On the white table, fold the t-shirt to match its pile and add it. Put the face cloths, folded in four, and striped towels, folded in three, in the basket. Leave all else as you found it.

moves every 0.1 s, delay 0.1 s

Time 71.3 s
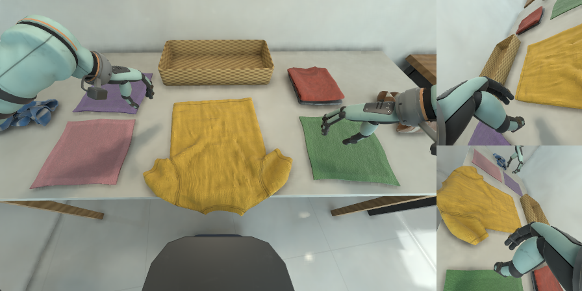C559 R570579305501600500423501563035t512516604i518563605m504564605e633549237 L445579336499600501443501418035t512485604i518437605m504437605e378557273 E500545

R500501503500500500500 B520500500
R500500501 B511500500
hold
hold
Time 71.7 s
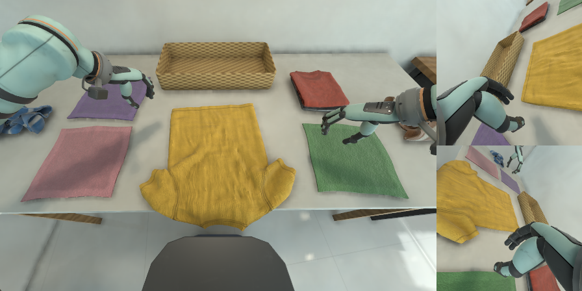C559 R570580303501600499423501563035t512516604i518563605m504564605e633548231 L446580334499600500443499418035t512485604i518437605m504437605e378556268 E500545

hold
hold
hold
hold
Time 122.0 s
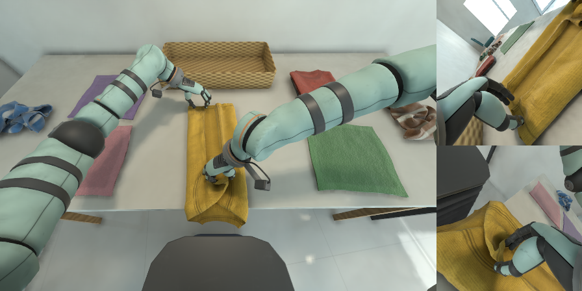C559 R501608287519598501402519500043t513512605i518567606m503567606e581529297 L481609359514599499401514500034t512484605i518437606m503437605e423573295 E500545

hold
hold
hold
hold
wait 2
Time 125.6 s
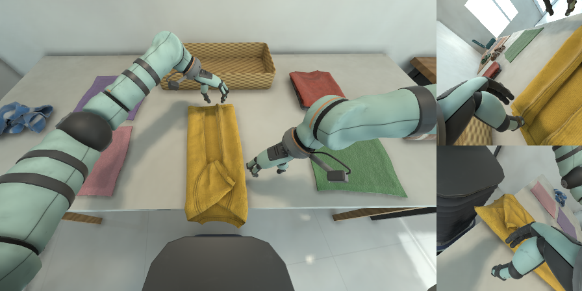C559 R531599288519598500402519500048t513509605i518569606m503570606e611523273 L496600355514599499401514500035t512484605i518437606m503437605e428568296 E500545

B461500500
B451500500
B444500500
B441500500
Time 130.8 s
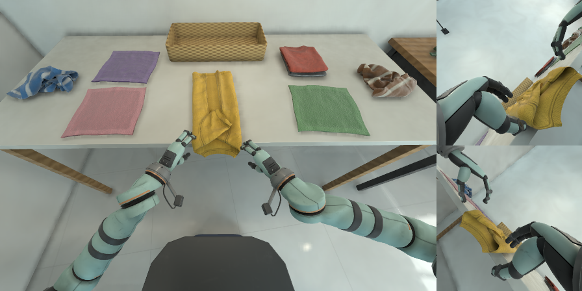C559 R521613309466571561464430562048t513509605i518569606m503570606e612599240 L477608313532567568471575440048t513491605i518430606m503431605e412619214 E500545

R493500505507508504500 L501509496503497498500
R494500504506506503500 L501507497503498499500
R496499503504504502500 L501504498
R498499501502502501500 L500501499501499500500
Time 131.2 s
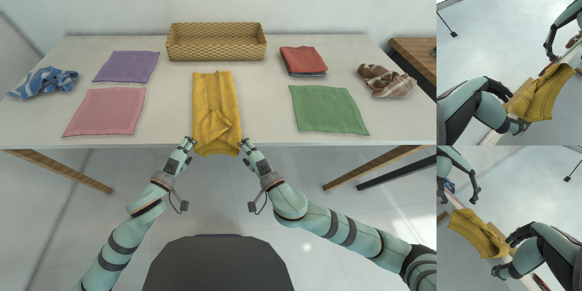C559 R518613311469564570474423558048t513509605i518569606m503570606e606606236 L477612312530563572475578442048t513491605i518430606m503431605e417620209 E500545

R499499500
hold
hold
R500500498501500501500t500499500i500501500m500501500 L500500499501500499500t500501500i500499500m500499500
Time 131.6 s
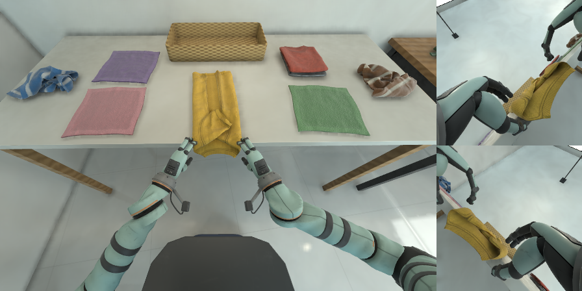C559 R518613312469562572476422557048t513509605i518569606m503570606e604607235 L477612312530562572476578443048t513491605i518430606m503431605e418620208 E500545

R500501498502500501500t500498500i500502500m500502500 L500501498502500498500t500503500i500497500m500497500
R500502498504500501500t500497500i500503500m500502500e499502497 L499503498504500498500
R500503498505500502500t500497500m500503500e498503495 L499504498505501498500t500503500
R500503498506500503500t500497500i500503500m500503500 L500505498506501498500t500503500i500497500m500497500
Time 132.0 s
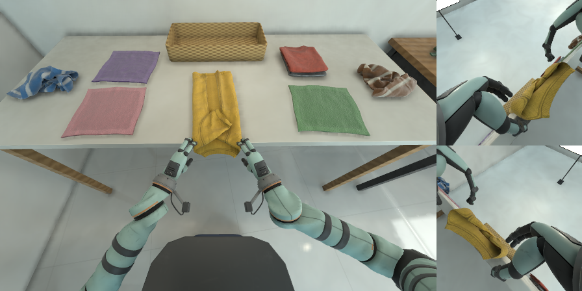C559 R518614312469559574477420555051t513508605i518571606m503571606e604608234 L477613312531559574477581445052t513493605i518428606m503428605e420620205 E500545

R500504498507500503500t500496500i500503500m500504500 L500505498507500497500t500503500
R500504498507500503500t500496500i500504500m500504500 L500505498507500497500t500504500i500496500m500496500
R500503498507500503500t500496500i500504500 L500504498507500497500
R500503498507500503500t500496500i500504500m500503500 L500504499507500497500t500504500i500496500m500496500
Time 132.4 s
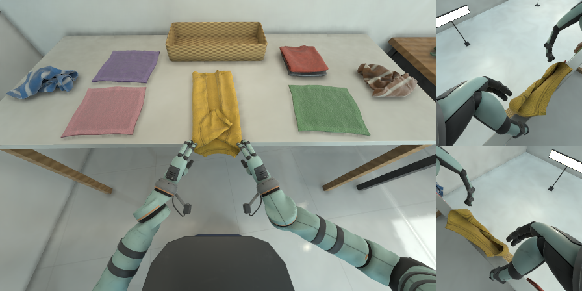C559 R518616311466549580481413545060t513503605i518576606m503576606e601610229 L477616311534549580481587455060t513497605i518424606m503425605e427620200 E500545

R500502498507500503500t500496500i500504500m500504500 L499503499507500497500
R500501499507500503500t500496500m500504500 L500503498507500497500t500504500i500496500m500496500
R500501499507500503500t500496500i500504500m500504500 L500502499506500497500t500503500m500497500
R499501499506500502500m500503500 L500501499506500497500t500504500i500496500m500496500
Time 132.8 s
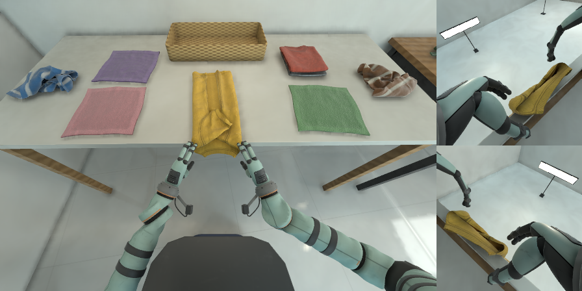C559 R518617311464539585485408536070t513498605i518580606m503580606e600611228 L477618311536539585485592464068t512501605i518420606m503420605e433620198 E500545

R499500500506500502500 L500500500506500498500
R498499504504500502500 L501500505504500499500
R495498510 L503499510
R494497514 L504498514
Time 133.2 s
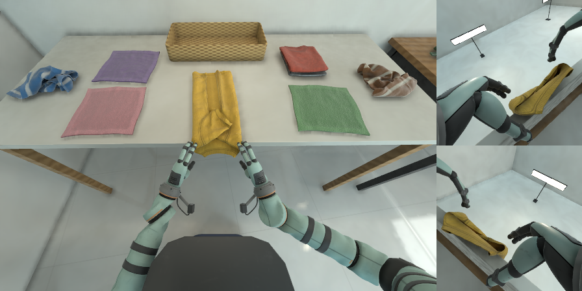C559 R517617313463531587488405529074t512496605i518583606m503582606e598612231 L478618313537532587488595471075t512504605i518417606m503417605e436621200 E500545

R494497515 L504498516
R495498513 L504498513
R496497509 L503498508
L501498503
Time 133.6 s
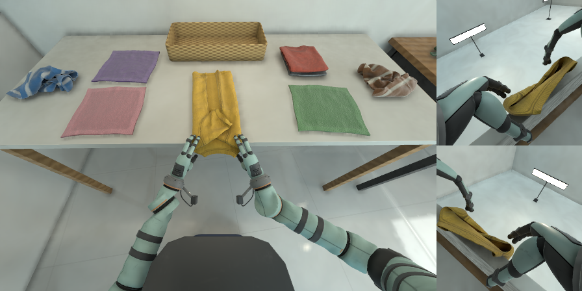C559 R515617319463531587488405529074t512496605i518583606m503582606e595613235 L480618319537532587488595471075t512504605i518417606m503417605e437622206 E500545

R499498500
hold
hold
Rt500501500m500498500 L500498500t500498500i500502500m501503500
R500498499t500504501i500499500m500499500 L500497500t500495501i499503501m501502500
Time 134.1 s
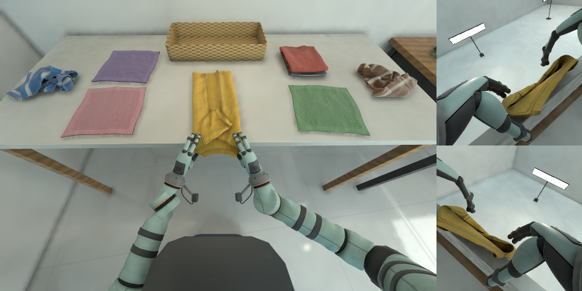C559 R514617320463532587488405529074t512496605i518583606m503582606e595613235 L480618320537532587488595471075t512504605i518417606m503417605e437622206 E500545

R500497499t501522502i499487502m500493500 L500497499t501477501i499514502m500508500
Rt500503499i500497499m500496499 L500497499t500497500i500503500m500504500
R500497499t500503499i500495499m500496500 L499497499t500502499i500505499m500505500
Rt500500498i500496498m500495500 L499497499t500506498i500502498m500505500
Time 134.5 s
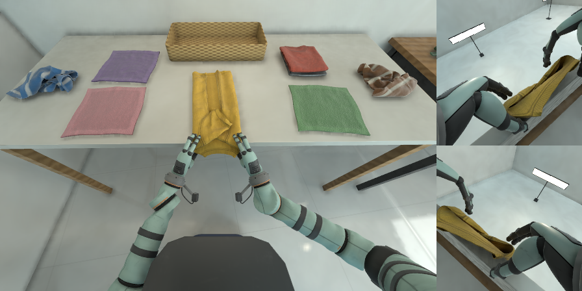C559 R515616319463532587488405529057t513507606i518576606m503577605e595613235 L480617320537532587488595471056t513493606i517425607m504423605e437622206 E500545

R500497499t500499499i500498499m500495500 L500497499t500501499i500505499m500505500
Rt500501500i500496500m500495500 L500497499t500496500i500502500m500505500
R500497499t500503500i500495500m500495500 L500497499t500495500i500504500m500505500
Rm500495500 L500497499t500493500i500504500m500505500
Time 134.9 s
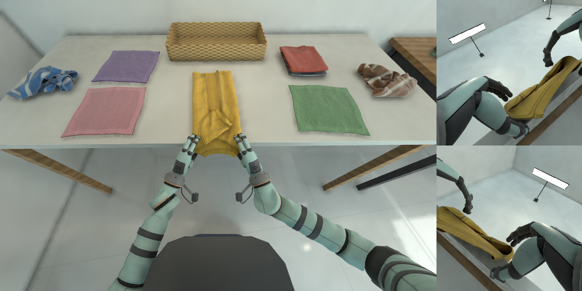C559 R515616319463532587488405529053t513506605i518572605m503572605e596613235 L480616320537532587488595471053t513495605i517429606m504429605e437622206 E500545

R499497499i500495500m500495500 L500497499t500496500m500505500
Rt500505500i500495500m500495500 L499497499t500494500i500505500m500505500
R500497499t500504500i500495500m500495500 L499497499t500496500i500505500m500505500
Rt500506500i500495500m500495500 L500497499t500494500i500505500m500505500
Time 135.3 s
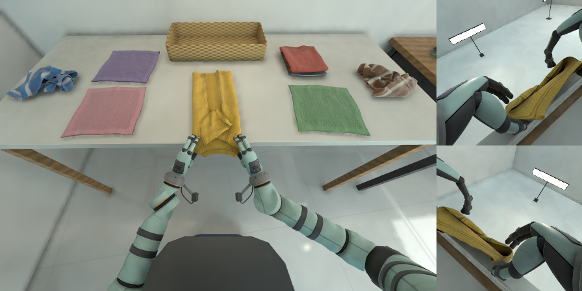C559 R514615319463532587488405529041t513511605i518565605m503565605e596613235 L480616319537532587488595471041t513489605i517434606m504436605e436622206 E500545

R500497499t500506500i500495500m500495500 L500497499i500506500m500505500
Rt500506500i500495500m500495500 L500497499t500494500i500506500m500505500
Ri500495500m500495500 L500497499i500506500m500505500
R500497499t500507500i500495500m500495500 L500497499t500493500i500506500m500505500
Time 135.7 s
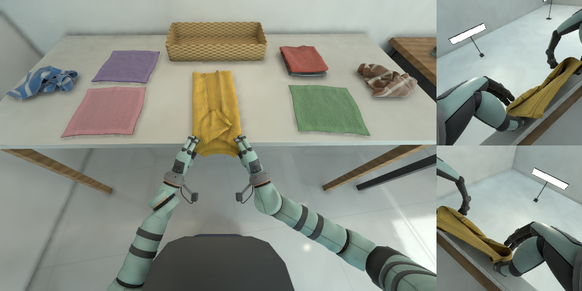C559 R515614319463532587488405529029t513517605i518559605m503559605e596613235 L480615319537532587488595471029t513483605i517442606m504442605e436622206 E500545

Rt500505500i500495500m500495500 L500497499i500506500m500506500
Rt500506500i500495500m500495500 L499496499t500493500i500506500m500506500
R499497499t500505500i500495500m500495500 Li500505500m500505500
Rt500506500i500495500m500495500 L500497499t500494500i500506500m500506500
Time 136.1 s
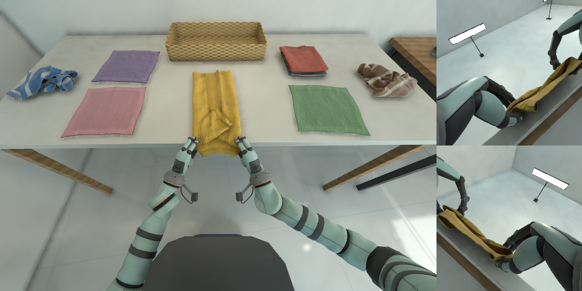C559 R515614319463532587488405529018t513523605i518554605m503554605e596613235 L480614319537532587488595471017t513477605i517448606m504448606e436622206 E500545

R500497499t499506500i500495500m500495500 L500497499t500494500i500507500m500506500
Rt499506500i500494500m500494500 L500497499t499494499i500507499m500506499
Rt500506500i500494500m500494500 Lt499493499i500508498m500507499
Rt500507500i500494500m500494500 Lt499493499i500507498m500507499
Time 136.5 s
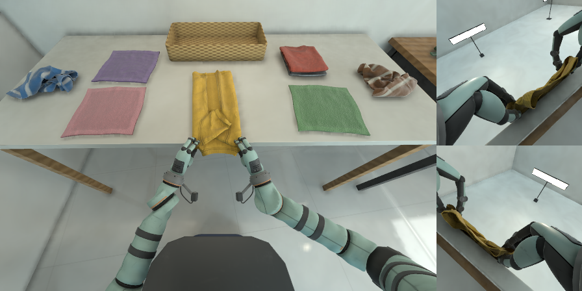C559 R515613319463532587488405529004t513530605i518547606m503547606e596613235 L480613319537532587488595471005t513472605i517455606m504454606e436622206 E500545

Rt500507499i500493498m500494499 Lt500495499m500506499
Rt500508499i500492498m500493499 Lt500493498m500503498
Rt502524490i498485493m501491495 Lt503472488i498517492m501509494
Rt506542476i496473486m501485491 Lt506457473i497527483m501515490
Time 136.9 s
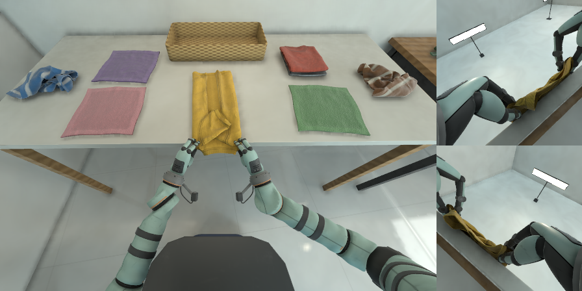C559 R515613319463532587488405529001t512530606i518544606m503544607e596613235 L480613319537532587488595471002t513472605i518457606m503458606e436622206 E500545

Rt509552460i493467477m502480486 Lt508452464i496533477m501518488
Rt509553460i491469478m501478485
Ri493467477m501478486
Ri494467476
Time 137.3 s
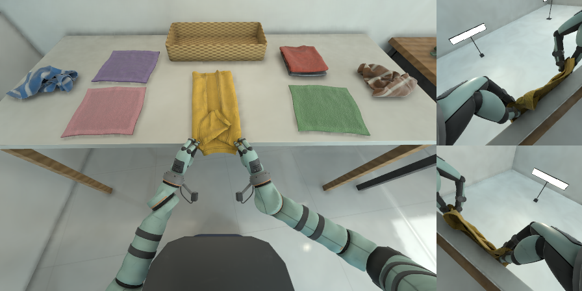C559 R515613319463532587488405529000t511532606i519542606m503545607e596613235 L480613319537532587488595471000t514470605i518457606m503458605e436622206 E500545

Lt508452464i496534476
R500497500 L500498499m502518488
R500494501499500499500 L500494500498500500500
R499491501497500498500 L499490501497500501500
R499487502495501497500 L499486502495500502500
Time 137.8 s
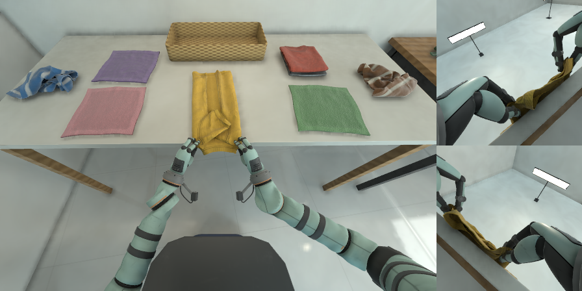C559 R515612320463534587487406531000t511532606i519542606m503545607e596613235 L480612320537534586487594468000t514470605i518457606m503459605e434622207 E500545

R500482503493501497500 L499482503493500503500
R500479504492500497500 L499479504492500503500
R499477506491500496500 L499477505491500504500
R499477507490500496500 L499477506490499504500
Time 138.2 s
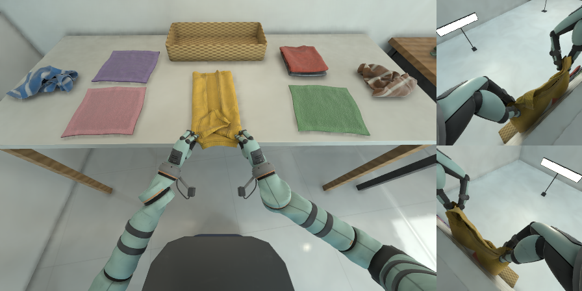C559 R515605322465544583483410541000t511532606i519542606m503545607e596612236 L480605321536545582483590459000t514470605i518457606m503459605e427623212 E500545

R499478507490500496500 L499478507490499504500e478496534
R499480507490500495500 L499479507491500504500
R498481508490500495500 L499480508491500504500
R498481509490500496500e502484532 L499481509490500504500
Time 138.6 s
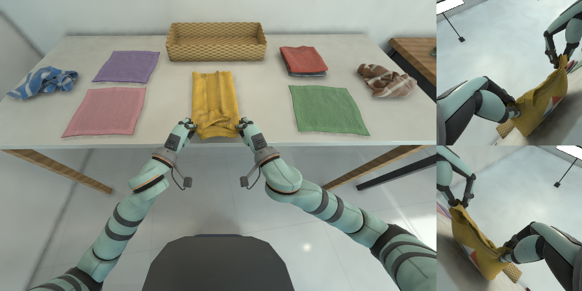C559 R514596325469560574476420555000t511532606i519542606m503544607e599606250 L480596325532560574477580445000t514470605i518457606m503459605e417621231 E500545

R499481510490500496500 L499481510490500505500
R499482511490500496500 L499482511490500505500
R499482511490500496500 L499482511490499504500
R499482512490500496500 L498483512490499504500m502517489
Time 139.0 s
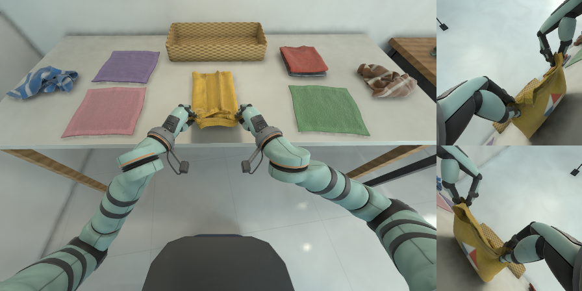C559 R514590330473571565472429565000t511532606i519542606m503544607e599601260 L480590329528571565473571435000t514470605i518457606m503460605e416618243 E500545

R498483513490500496500 L499484513491500504500
R498484514490500496500 L499484514491500504500
R498485514491500496500e494478526 L499484514490500504500
R499486513492500496500 L499486513491500504500
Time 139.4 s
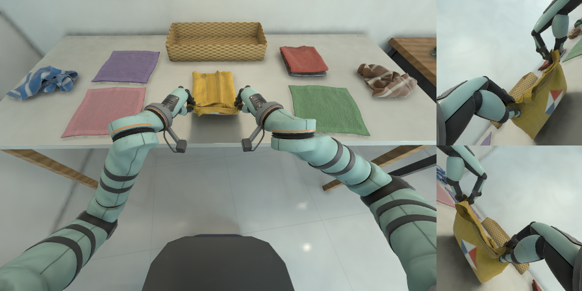C559 R513583336478582552468443576000t511532606i519542606m503544607e595590275 L479583336523582552468557424000t514470605i518457606m503460605e421611262 E500545

R499488511493500497500 L499488512493500504500
R499491508494500498500 L499490509495500503500
R499494505496500498500 L499493505497500502500t507451463
R500496502
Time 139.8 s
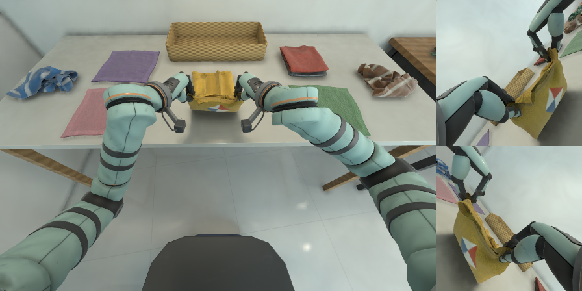C559 R513580340481587545466451580000t511532606i519542606m503544607e593585280 L479580340519587545466549420000t514470605i518457606m503461605e424607269 E500545

L499498499499499500500
R500498499
L500498499500500500500
hold
hold
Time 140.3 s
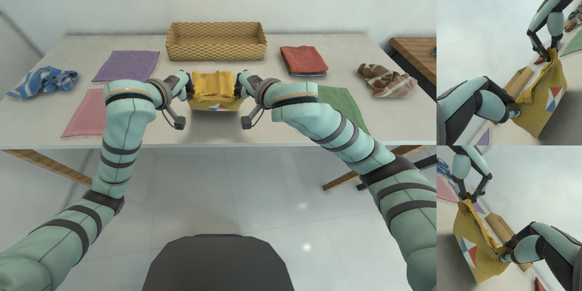C559 R513579341482588544466452581000t511532606i519542606m503544607e593584281 L479579340519588544466548419000t514470605i518457606m503461605e424606271 E500545

hold
Le495497501
Le476487507
L500498499e458474513
Le453464515
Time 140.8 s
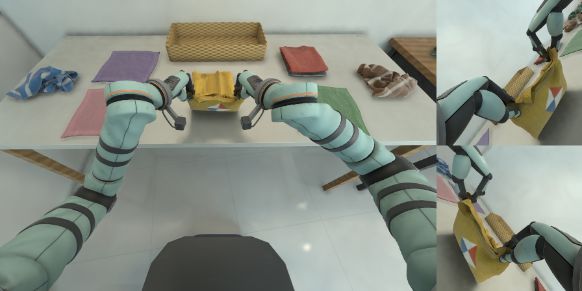C559 R513579341481588544466452581000t511532606i519542606m503544607e593584281 L479579340519588544466548419000t514470605i518457606m503461605e415601274 E500545

Le455457514
Le460453513
Le466451512
Le472450511
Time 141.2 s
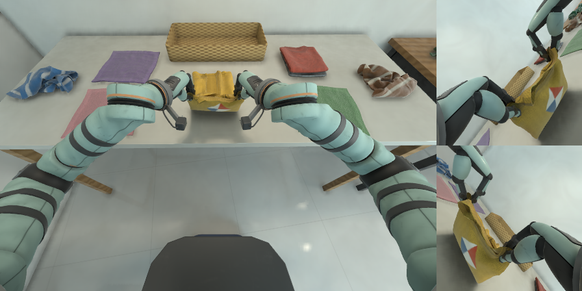C559 R513579341482588545466452581000t511532606i519542606m503544607e593584281 L479579341518588545466548419000t514470605i518457606m503461605e398581280 E500545

L500498499e478449509
Le486458507
hold
hold
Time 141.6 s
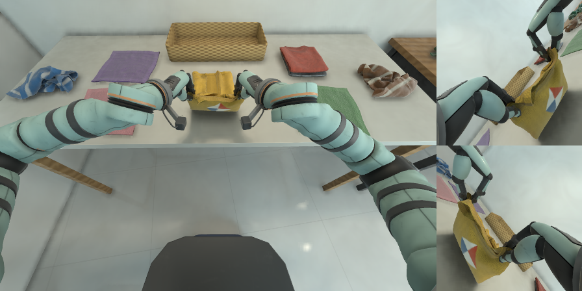C559 R513579341482588544466452581000t511532606i519542606m503544607e593584281 L479579340518588545467548419000t514470605i518457606m503461605e392566282 E500545

hold
hold
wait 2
Re503495501
Re511480505
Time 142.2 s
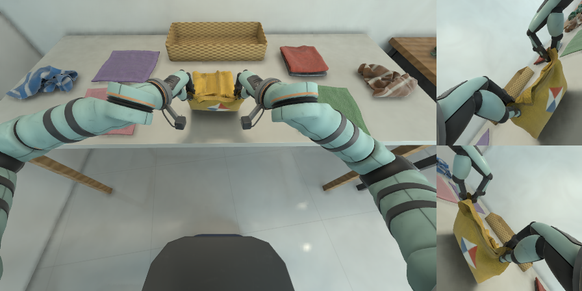C559 R513579340482588544466452581000t511532606i519542606m503544607e593584281 L479579340519588544466548419000t514470605i518457606m503461605e392565282 E500545

R500498499e517465509
Re517459509
Re514457508
Re511460506
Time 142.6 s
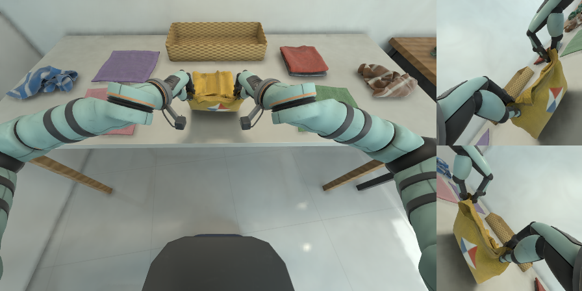C559 R513579341482587545466452580000t511532606i519542606m503544607e599572284 L479579340519588544466548419000t514470605i518457606m503461605e392565282 E500545

hold
hold
hold
hold
hold
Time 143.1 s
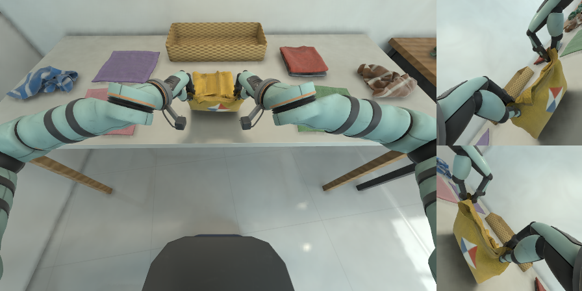C559 R513580341482588544466452581000t511532606i519542606m503544607e602562285 L479579340519588544466548419000t514470605i518457606m503461605e392565282 E500545

hold
B502500500
B510501500
B522502500
R500501503 L499501503 B534502499
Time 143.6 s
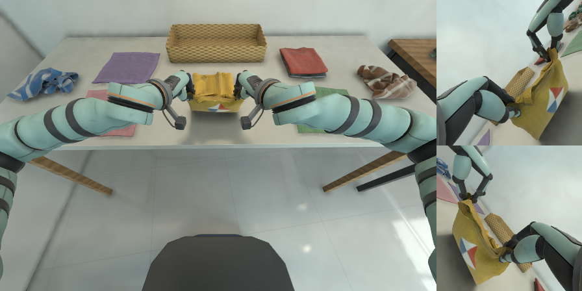C559 R513579342481587545466451580000t511532606i519542606m503544607e601562288 L479579342519587545466548419000t514470605i518457606m503461605e392566285 E500545

B543503499
B550504500
B554504500
B554504499
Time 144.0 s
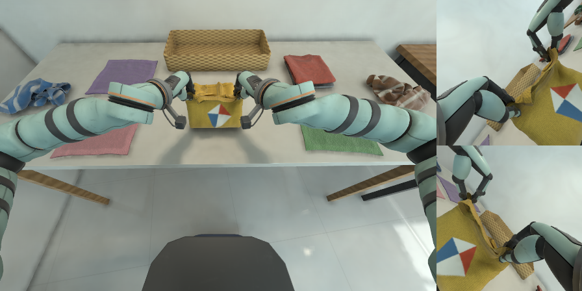C559 R513580341482588544466452581000t511532606i519542606m503544607e602562282 L479580341519588544466548419000t514470605i518457606m503461605e392565279 E500545

B551504499
B544503500
B535502500
B523502499
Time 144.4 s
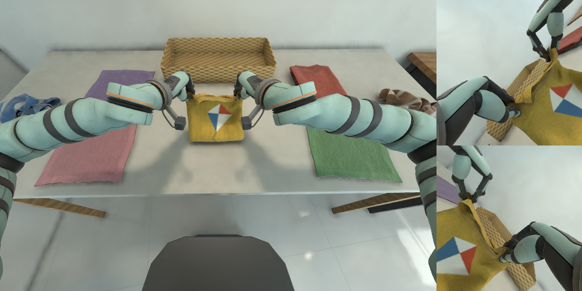C559 R513580340482588544466452581000t511532606i519542606m503544607e602562282 L479580340519588544466548419000t514470605i518457606m503461605e392565279 E500545

B511501500
hold
hold
hold
